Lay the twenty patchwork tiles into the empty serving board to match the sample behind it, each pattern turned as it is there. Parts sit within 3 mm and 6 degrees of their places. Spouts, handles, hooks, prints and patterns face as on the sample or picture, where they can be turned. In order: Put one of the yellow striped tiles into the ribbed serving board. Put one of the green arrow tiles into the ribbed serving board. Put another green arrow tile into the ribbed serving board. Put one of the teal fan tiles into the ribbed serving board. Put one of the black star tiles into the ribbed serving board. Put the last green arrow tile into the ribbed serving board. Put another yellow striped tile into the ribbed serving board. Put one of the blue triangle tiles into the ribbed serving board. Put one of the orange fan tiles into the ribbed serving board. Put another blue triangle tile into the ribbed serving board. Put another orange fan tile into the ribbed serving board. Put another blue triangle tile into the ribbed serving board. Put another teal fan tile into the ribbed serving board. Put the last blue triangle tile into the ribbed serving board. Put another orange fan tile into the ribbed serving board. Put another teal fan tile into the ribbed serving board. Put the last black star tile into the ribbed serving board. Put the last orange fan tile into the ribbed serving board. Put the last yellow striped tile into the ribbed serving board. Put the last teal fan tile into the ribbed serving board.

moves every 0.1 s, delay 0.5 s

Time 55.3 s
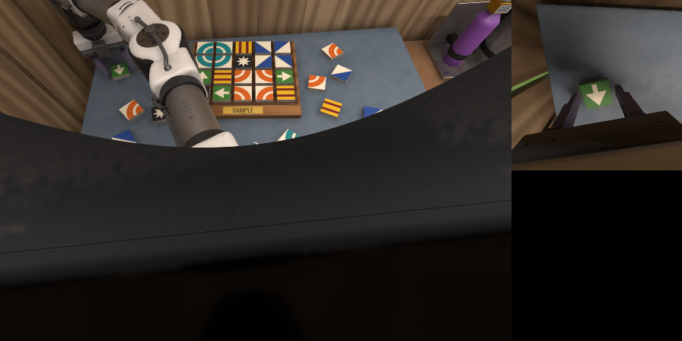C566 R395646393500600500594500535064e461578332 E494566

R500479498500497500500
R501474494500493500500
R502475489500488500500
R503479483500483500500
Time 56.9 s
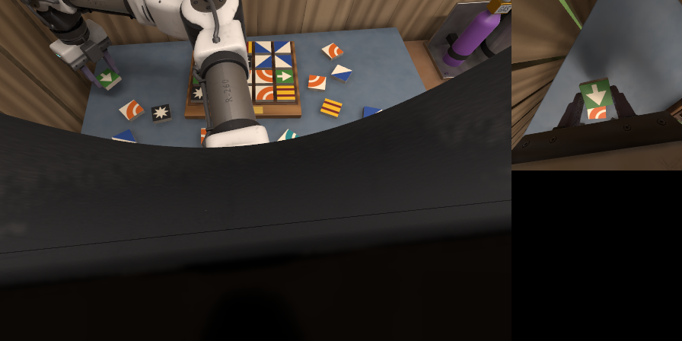C566 R399632369500600501553500585049e484568339 E494566

R505500470499480500500
R504500469499480499500
R504500469500480499500
R504500469500480500500
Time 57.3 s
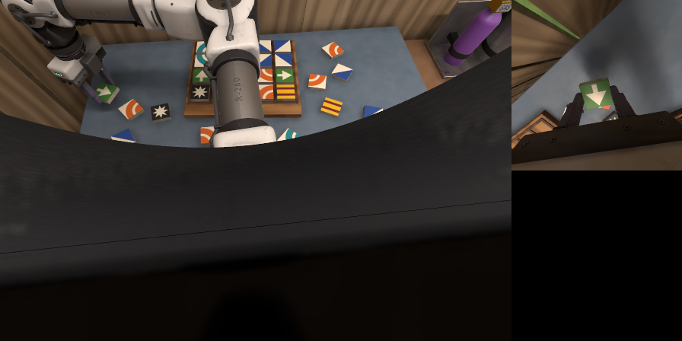C566 R400631357500600501530499595049e488567339 E494566

R505500470500480500500
R505500470500480500500
R505500469500479499500
R504500469500479499500
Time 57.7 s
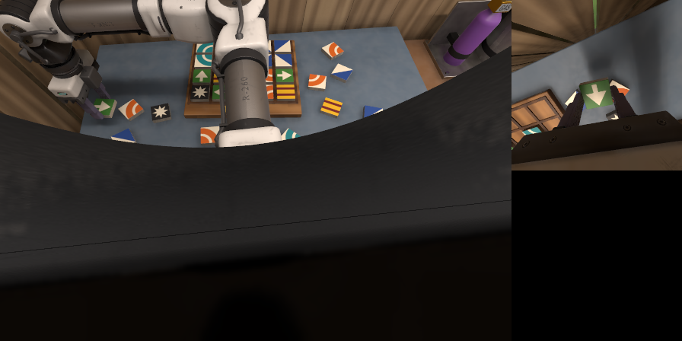C566 R403631343500600500499500600049e493566340 E494566

R504500469499480500500
R505501469499480500500
R505501469500480500500
R505500469500480500500
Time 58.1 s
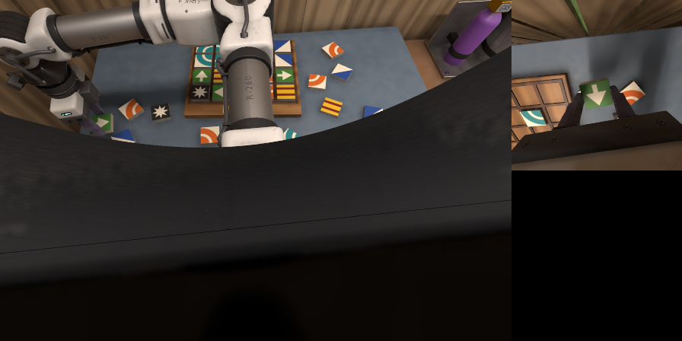C566 R404631333499600501474499597049e494566340 E494566

R504500469500480500500
R504500469500480499500
R504500469500480499500
R505500469500480500500e493505500
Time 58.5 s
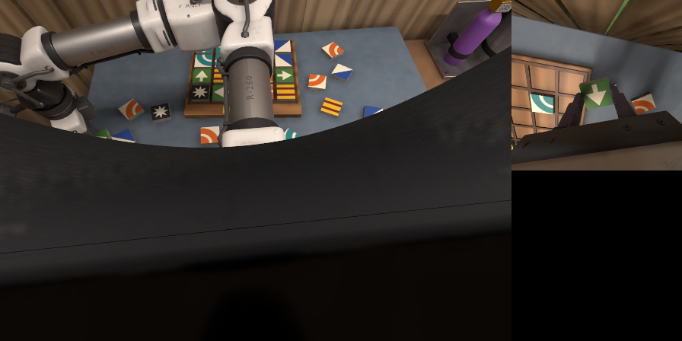C566 R406631319500600500445500583049e494566340 E494566

R505500470500480500500e493503500
R505500469499479500500e490502499
R504500469499479499500e488500499
R504500469500480500500e488500499
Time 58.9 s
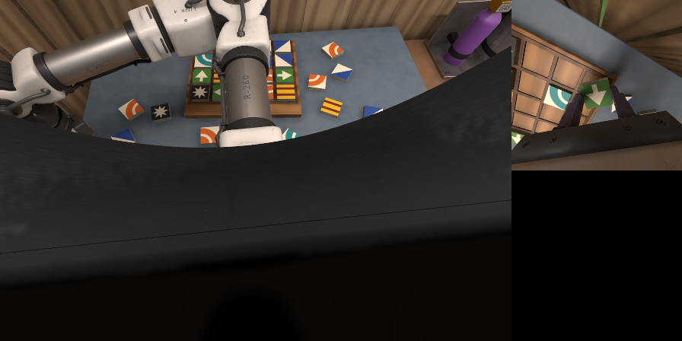C566 R408631308500600500426500567049e493566340 E494566

R504501470500480500500e487501499
R504502471500480500500e485502498
R504504475500480499500
R503506480500480500500
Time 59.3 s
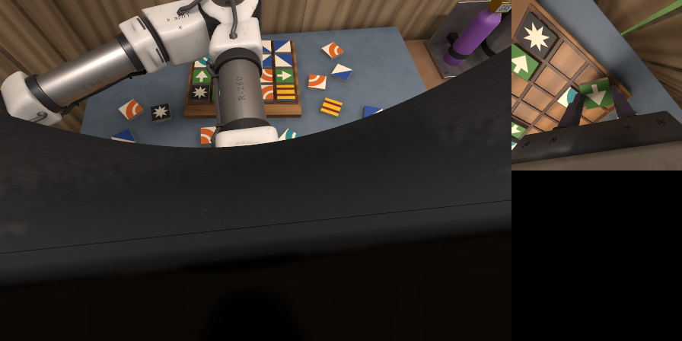C566 R410631294500600500408500540049e488567339 E494566

R502507487500481500500
R501508492500485500500
R501507496500490500500
R500506498500495500500
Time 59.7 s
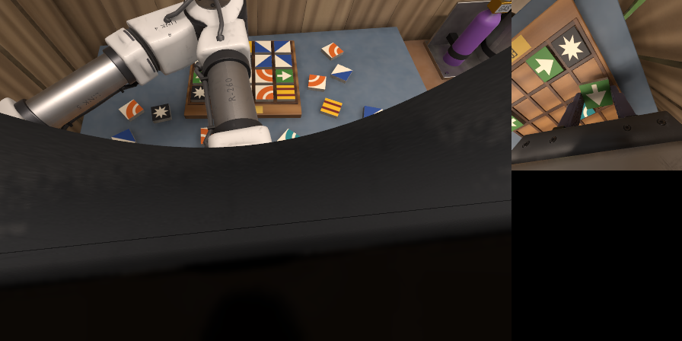C566 R412632282500600500401500513049e483567339 E494566

R500504499
hold
hold
hold
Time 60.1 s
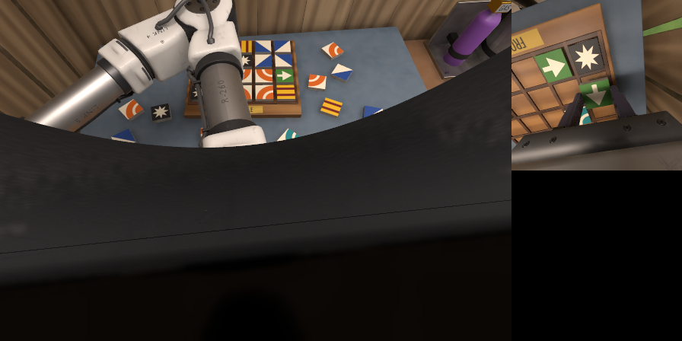C566 R413635279500600500400500493049e480568338 E494566

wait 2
R500503500
R500506500
R500508500
R500508500
R500508500
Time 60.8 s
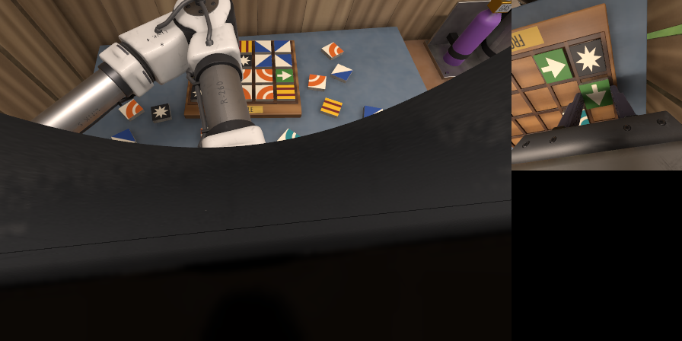C566 R413636278500600500400500490049e480569338 E494566

R500507500
R500504500
hold
hold
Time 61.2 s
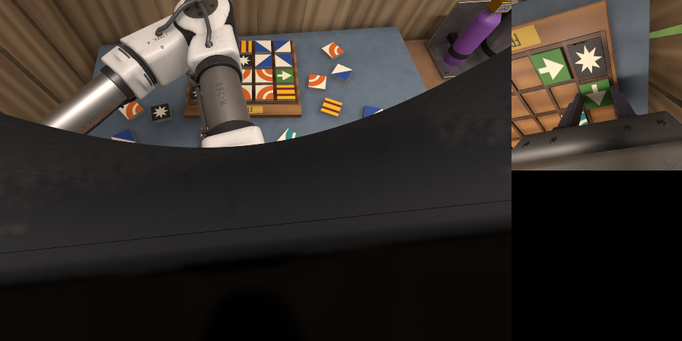C566 R413639278500600500400500490049e480570338 E494566

R500503500500500500515
hold
hold
hold
hold
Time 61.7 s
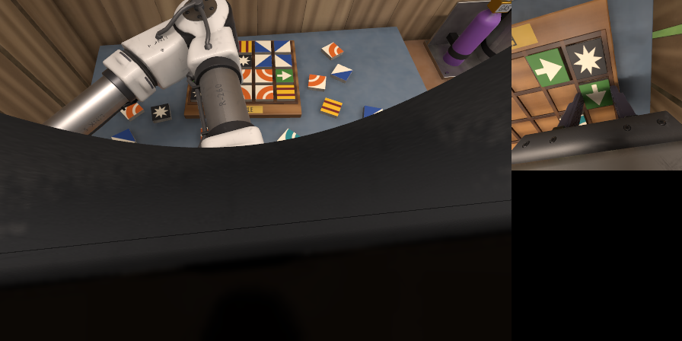C566 R412640278500600500400500490049e479571338 E494566

hold
R500497500
R500491500
R503485502500501500500
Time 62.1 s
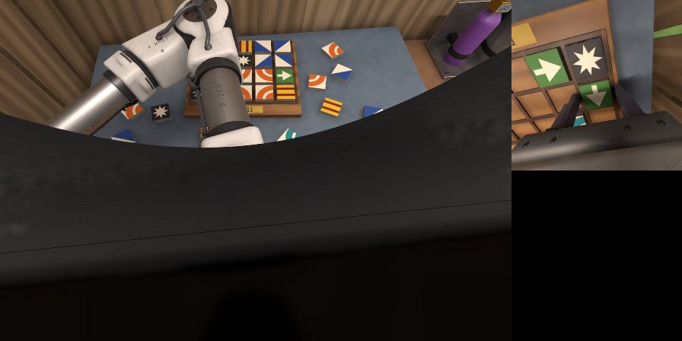C566 R413641278500600500400500490064e479571338 E494566

R508483506500502500500
R517483513500503500500
R526486520500504500500
R535489525500505500500
R542493530500505500500
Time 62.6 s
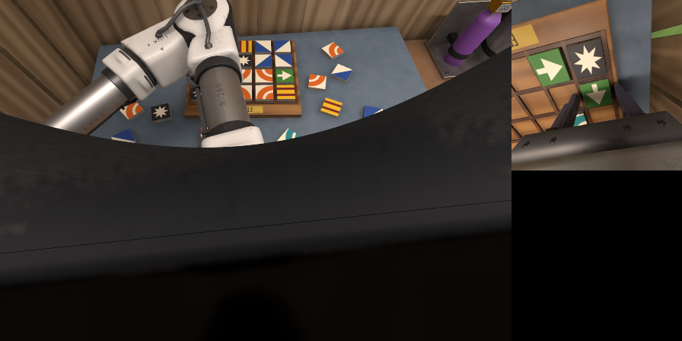C566 R413638278500600500400500491064e480570338 E494566

R547496533500505500500e570500494
R549498533500505499500e575502490
R549500533500505499500
R549500532500504499500
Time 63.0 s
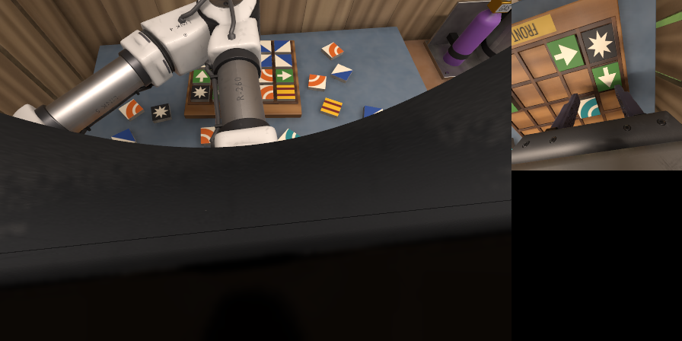C566 R422632285500600500400500496064e495566340 E494566

R550501532500504499500
R550500531501505499500
R550500531501505500500
R550500530500505500500
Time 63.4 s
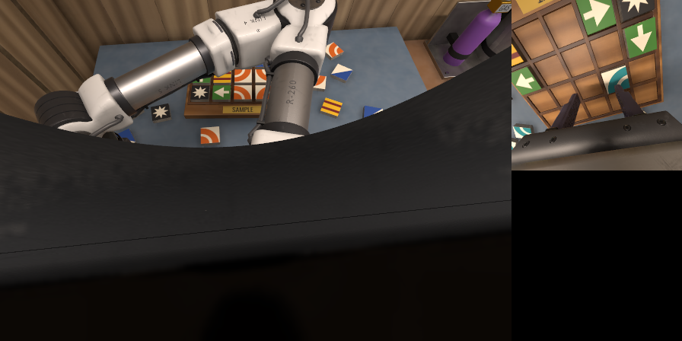C566 R441631298500600500400500503064e524567336 E494566

R551500530500505499500e551504455
R551500529500505499500e542502455
R551500529500505499500e538503455
R551500529500505500500e531501456
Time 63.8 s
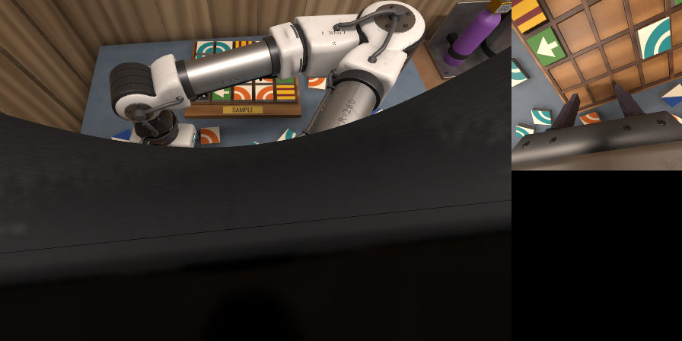C566 R461631311499600500400499509064e551566322 E494566

R551500528500504500500
R552500527500504499500
R552500527500505499500
R552500526501505499500
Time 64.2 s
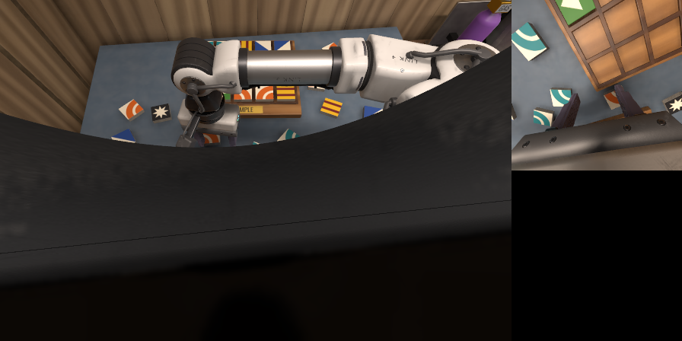C566 R481631323500600500401500516064e569567303 E494566

R552500526501505500500
R553500525500505500500
R553501525500505499500
R552504524500505499500
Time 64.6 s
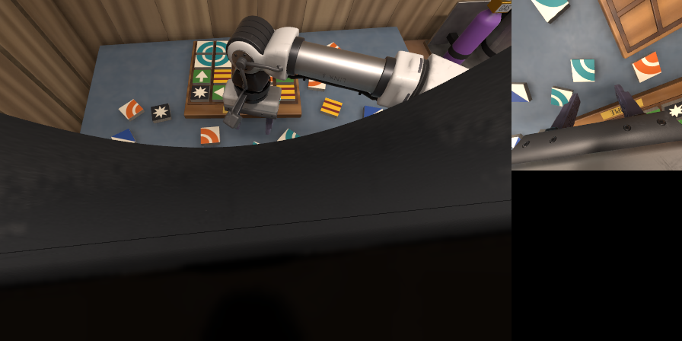C566 R502631334500600499402500522064e579567287 E494566

R551508524500505499500
R550511522500504500500e503509491
R546514520501504500500e502511494
R539517516501505500500
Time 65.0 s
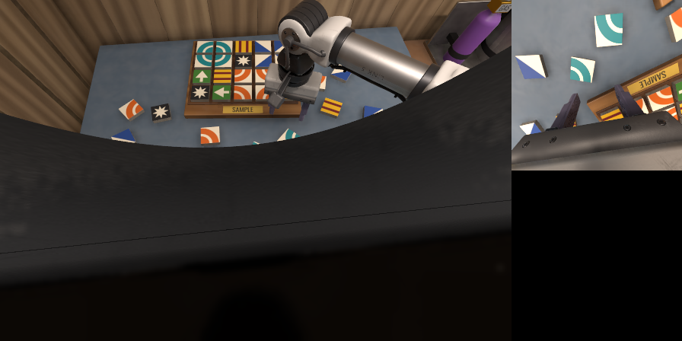C566 R520631343499600500404499528064e582567279 E494566

R529516512500505499500
R518514508500504499500
R509509505
R504505502
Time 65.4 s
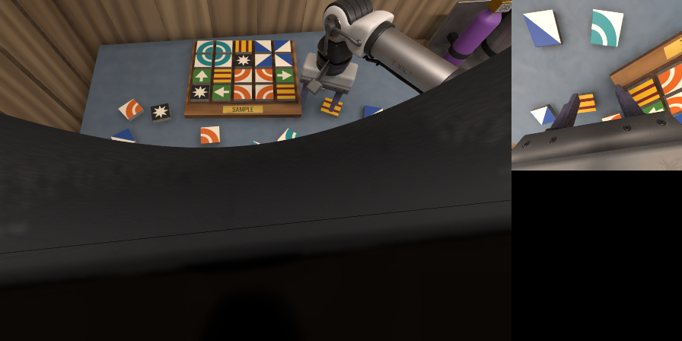C566 R541634352499600499406499534064e584568274 E494566

hold
hold
hold
hold
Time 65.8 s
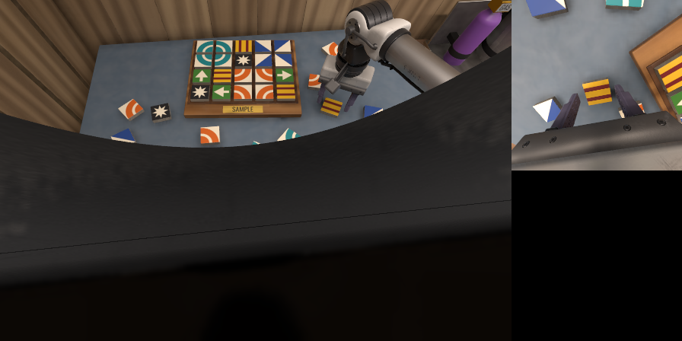C566 R551640357500600500408500539064e584573273 E494566

R499503502
R497506503500501500500
R497509503
R499509501
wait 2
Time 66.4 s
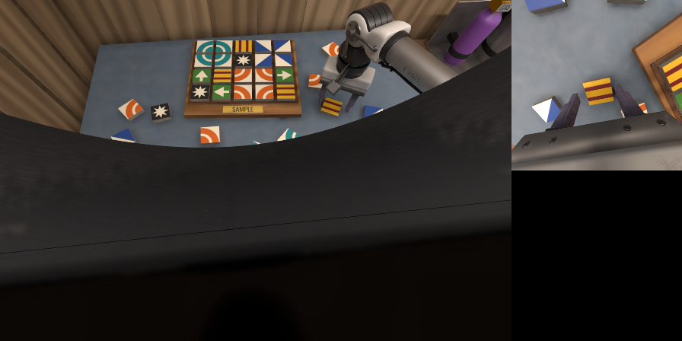C566 R552641357500600500408500539064e584573274 E494566

hold
R500500500500500500460
R500500500500500500460
R500500500500500500460
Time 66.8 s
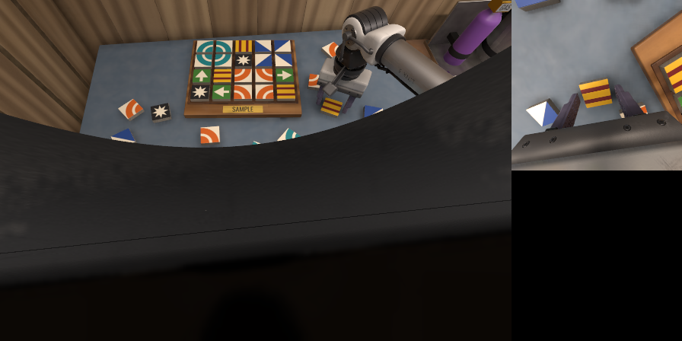C566 R551644358500600500408500540064e584574275 E494566

hold
R500500500500500500460
R500500500500500500460
R500499500500500500490
R500492500500500500490
R499484500500500500490
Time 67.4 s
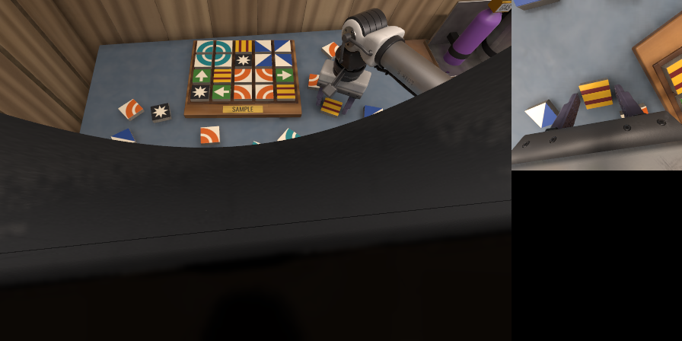C566 R551644358500600500408500540061e584574275 E494566

R493477498500499500500
R485475495500497500500
R474478492500496500500
R463483489500495500500
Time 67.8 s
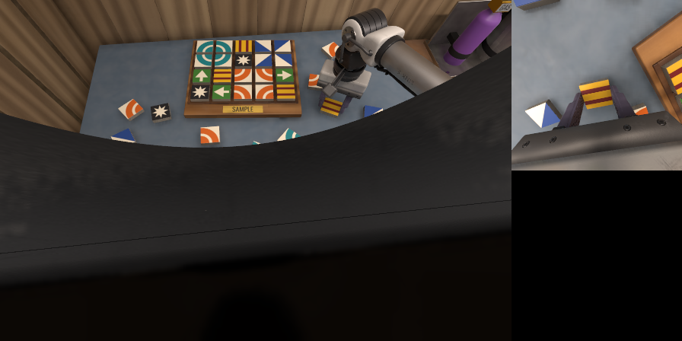C566 R551643358500600500408500540049e584574274 E494566

R454488486500495500500e497496509
R447492482500495500500e497499511
R445496480499495501500
R445498479499495501500
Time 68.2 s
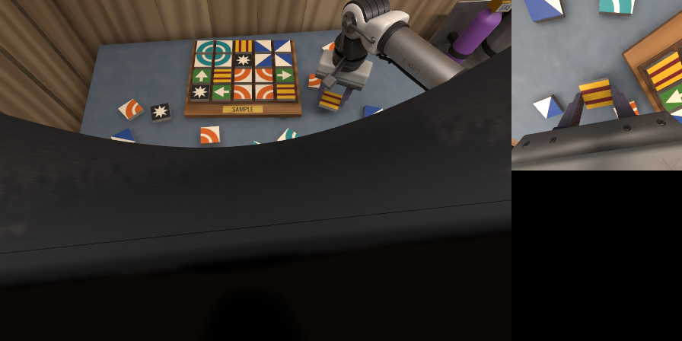C566 R545634356500600500407500537049e584569275 E494566

R445500477500495501500
R445500476500495500500
R446500475500495500500
R447501474500495500500
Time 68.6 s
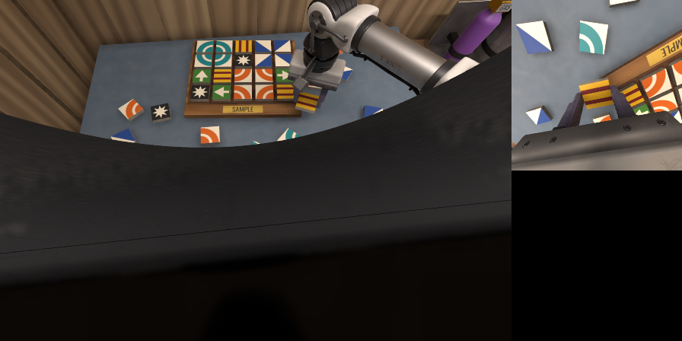C566 R528631351501600501405500532049e583568277 E494566

R448501472500495501500
R449500471500495501500
R449500470500495501500e474502537
R450500469499494500500e471504540
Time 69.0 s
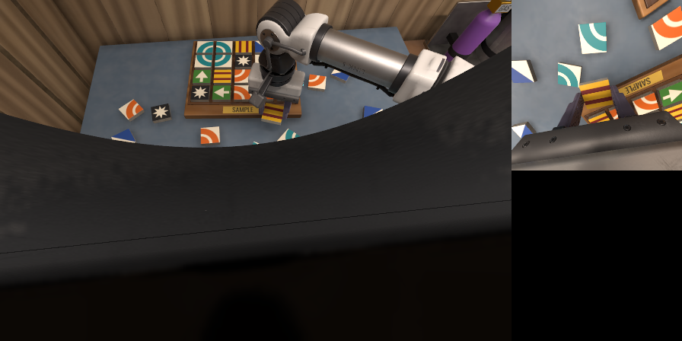C566 R504631340501600500403501524049e578567289 E494566

R450500467499494500500
R451499466500495501500
R452500464500495501500
R453500464500495501500
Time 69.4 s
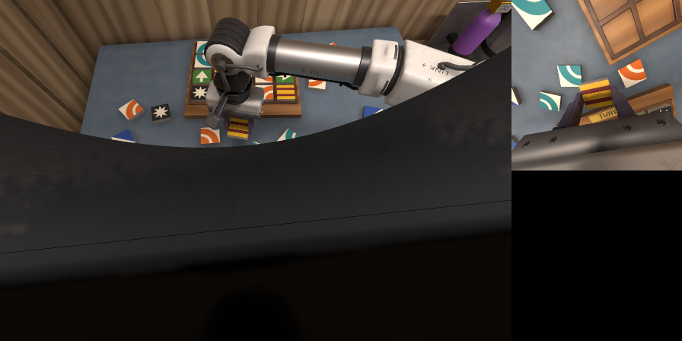C566 R483631328500600501401500517049e570566303 E494566

R454500463500495500500
R455500461500495500500
R456500460499495501500
R457500459499495501500
